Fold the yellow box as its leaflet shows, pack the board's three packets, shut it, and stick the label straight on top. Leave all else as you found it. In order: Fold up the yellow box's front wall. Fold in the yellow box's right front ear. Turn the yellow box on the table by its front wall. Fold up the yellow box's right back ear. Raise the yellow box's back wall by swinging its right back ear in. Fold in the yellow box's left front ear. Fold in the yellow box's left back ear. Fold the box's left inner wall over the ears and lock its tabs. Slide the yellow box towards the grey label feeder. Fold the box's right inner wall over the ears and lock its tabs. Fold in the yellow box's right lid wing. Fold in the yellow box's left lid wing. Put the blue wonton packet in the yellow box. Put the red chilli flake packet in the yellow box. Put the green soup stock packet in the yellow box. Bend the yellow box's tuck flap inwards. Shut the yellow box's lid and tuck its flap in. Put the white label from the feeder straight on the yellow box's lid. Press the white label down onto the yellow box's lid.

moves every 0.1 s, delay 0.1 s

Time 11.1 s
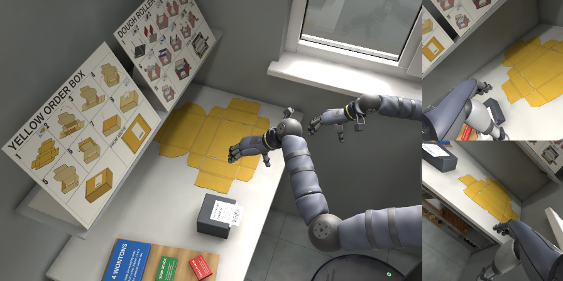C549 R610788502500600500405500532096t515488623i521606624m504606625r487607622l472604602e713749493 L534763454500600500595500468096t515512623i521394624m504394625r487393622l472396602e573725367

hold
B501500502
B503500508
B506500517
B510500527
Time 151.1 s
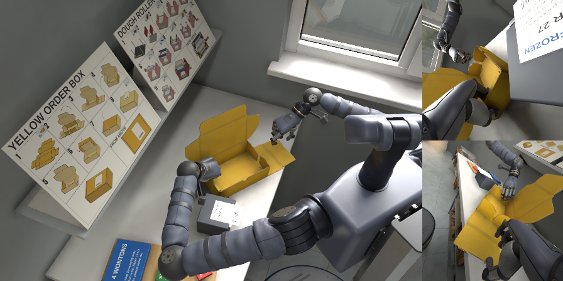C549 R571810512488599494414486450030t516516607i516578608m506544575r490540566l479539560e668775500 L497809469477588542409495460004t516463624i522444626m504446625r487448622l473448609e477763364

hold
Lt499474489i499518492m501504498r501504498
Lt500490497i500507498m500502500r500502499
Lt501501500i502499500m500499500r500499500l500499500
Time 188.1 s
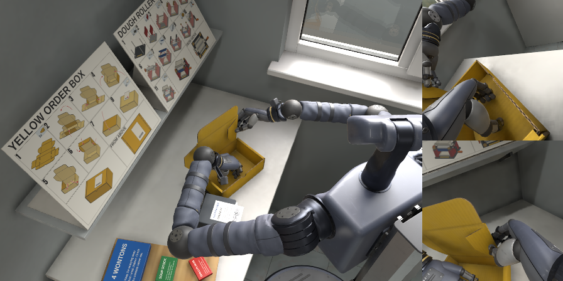C549 R525785506433558453442499581000t515547619i520560624m504561625r488559621l472559609e651767506 L518815472497600505414500449046t516485624i520426624m504423625r487420622l472418609e480771383

Lm500498500
Lt499499501
hold
Lt499500501
Li501495501
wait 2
R493504496t503512494i500489496m500494498
R494504495t501504498i500497499m500498499r500499500
R494504495t500499500i500501500m500501500r500501500l500501500
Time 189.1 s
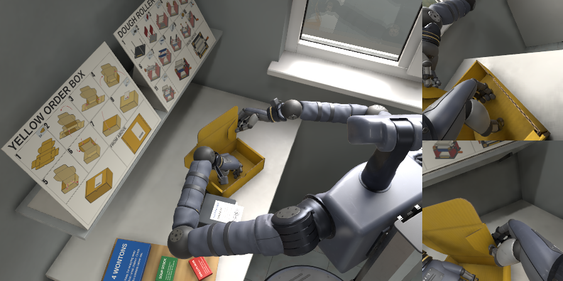C549 R525785506433558453442499581000t514547619i520560624m504562625r488559621l472559609e651767506 L518815472497600505414500449047t517485624i520427624m504421625r487420622l472418609e480771384

R494504494t500498500i500502500m500502500r500502500l500503500
R495504494t500497500i500503500m500503500r500503500l500504500
R495504495t501494501i500504500m500503500r500505500l500506500
R495504495t502478504i500514500m500513500r501509500l498516500
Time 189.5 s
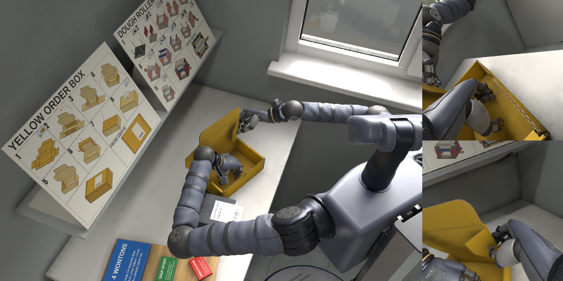C549 R526785505434558453442499581006t513543619i520564625m504566625r487563621l472562609e652767506 L518815472497600505414500449047t517485624i520426624m504421625r487420622l472418609e480771384

R495504495t503463504i500525500m501522499r500524500l500519501
R495504496t503461502i500520500m501521499r501524500l500516500
R495503497i501508500m500508500r501520500l502508500
R497503501t500490499i501499500m500499500r500504500l501506499
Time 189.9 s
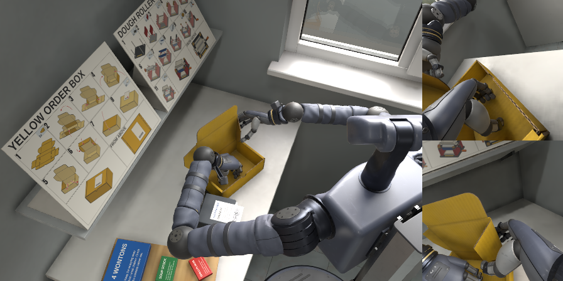C549 R526785502434558452441500581067t516505624i520587625m504588625r488587621l472582610e652768506 L518815472497600505414500448046t516484624i520425624m504421625r487420622l472418609e480771383

R499503502t499505501m500496501r499496501
R500503502t499509501i500498500r499494501
R500503501t499508501
R499503500
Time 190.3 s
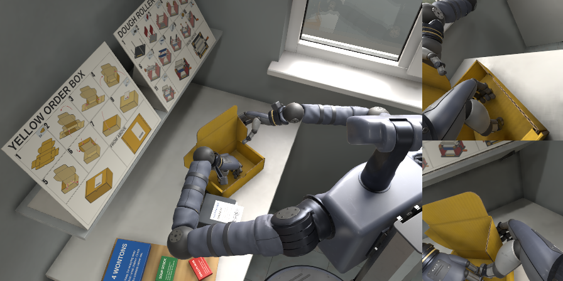C549 R527786502434558452441500581063t515507624i521584625m504584626r487585622l473586609e652769505 L518815472497600505414500449046t516484624i520425624m504421625r487420622l472418609e480771383

R499502500t500502500
R498502500
R498503500t500496500i500505500m500504500r500504500l499504500 L497522497499500499500
R500503501t500494500i500507500m500506500r500507500l499506499 L496508496501497499500
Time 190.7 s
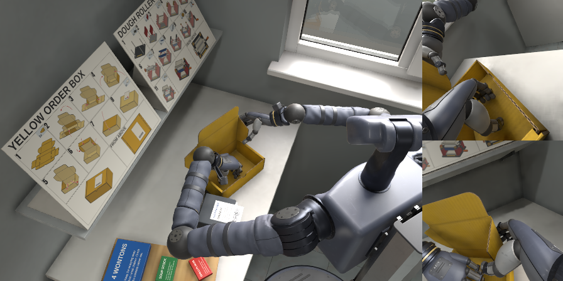C549 R527786501434558452441500581059t515510624i521584625m504584626r487585622l473587609e653769505 L518815472497600505414500449046t516484624i520425624m504421625r487420622l472418609e480771384

R502502502 L495490495503493500500e494491484
R506500503t500497500r500503500 L495471495505491500500
R510499502t500497500i500502500m500502500r500501500l500503499 L497457496506491500500t500502500i500499500
R513499503501500500500 L496458494505491500500
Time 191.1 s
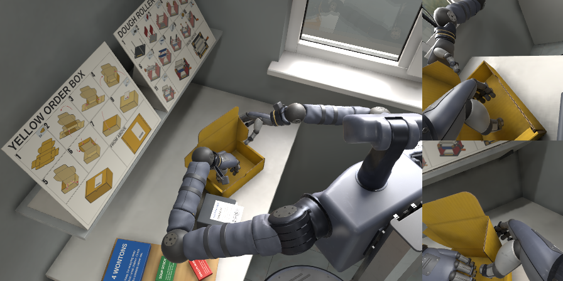C549 R529786502434558452441501581072t515504624i521590625m504590626r487592622l473590609e655769505 L516807470497600509420503440049t515485625i521422625m504421625r487420622l472418609e478767378

R515500507502500499500 L492464494504490499500
R521500514503500495500e518485504 L486475493502489494500
R526498517506499492500e520477506 L483486491501488489500
R524497514508496493500 L481493488500487487500
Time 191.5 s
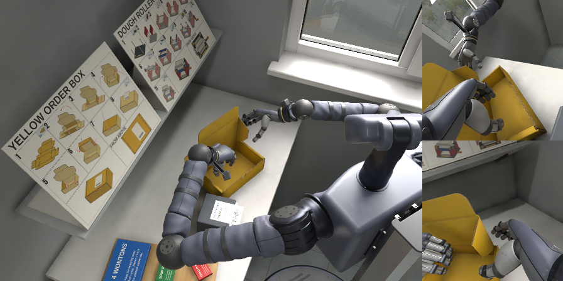C549 R537786507437563454441500581075t515502624i521592625m504591626r487592622l472594608e662765506 L512793467501599513432510428050t515486625i521421625m504421625r487420622l472418609e476761371

R519499507509492495500 L480495487500486487500
R512500503511488497500 L479496487500487487500
R508501501511486498500 L478496487500487487500
R507502500511486498500 L478497487500487487500
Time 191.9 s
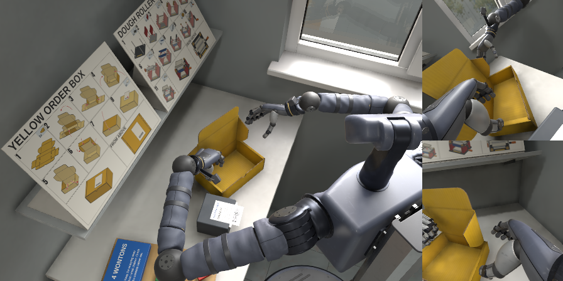C549 R545785510448574457430492571075t515502624i521592625m504591626r487592622l472594608e668758508 L503790462518597516451523416050t515486625i521421625m504421625r487420622l472418609e476756358

R507502499511485499500 L479497486500487488500
R507501498511485499500 L479496486500487488500
R508501498511485499500 L478496486500487487500
R508502498511485499500 L478497486500487487500
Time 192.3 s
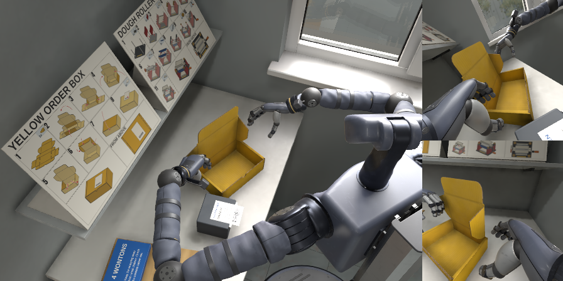C549 R549786509459581459416483552075t515502624i521592625m504591626r487592622l472594608e669754508 L494788456532592521475530408050t515486625i521421625m504421625r487420622l472418609e477750347

R507502497511485499500 L479497487500487488500
R506502496511485499500 L479497489500487487500
R506502496511486499500 L480497491501487487500
R505502496511486499500 L481498494500487487500
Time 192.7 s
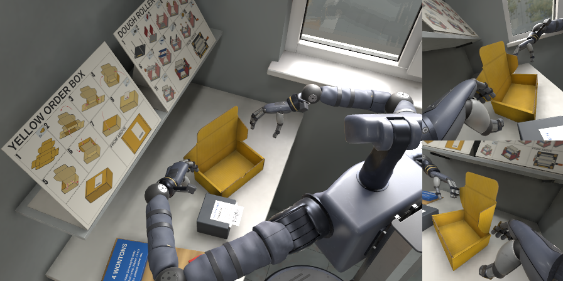C549 R552787508468588465407478528075t515502624i521592625m504591626r487592622l472594608e669754508 L485786451545584530500533406050t515486625i521421625m504421625r487420622l472418609e479741339

R504501496511485499500 L482499499499487487500
R503502495511485498500 L482500504499487487500
R502502493511485498500 L483501508498487487500
R501502491512486499500 L484502513498488487500
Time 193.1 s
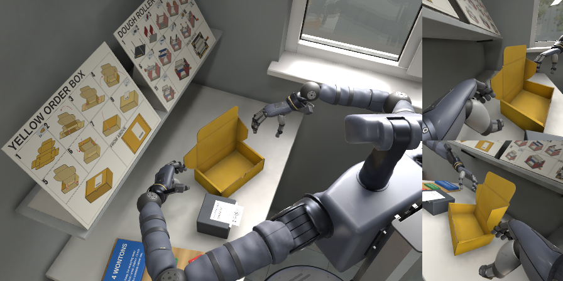C549 R554788507476593474403477506075t515502624i521592625m504591626r487592622l472594608e668754509 L478785451553576538523531408050t515486625i521421625m504421625r487420622l472418609e479738337

R501503489512486500500e495496502 L485503517498488487500
R499504486511486500500 L486503519497487487500
R497505485511486499500 L486503519497487487500
R494505483512486499500 L485503519498488487500
